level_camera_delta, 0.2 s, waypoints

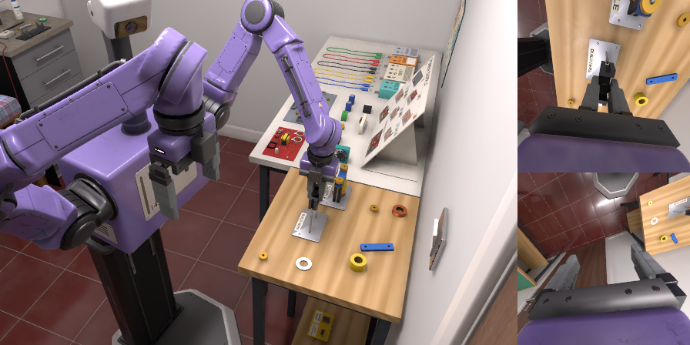R -108 450 499, 0 100 0, 52 0 86, 94. L 157 808 878, 0 100 0, 93 0 -36, 20. Base. Camera 941, 0 64 77, 100 0 0

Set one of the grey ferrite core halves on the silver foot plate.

R500500500 L500504500500501500480 B500500500
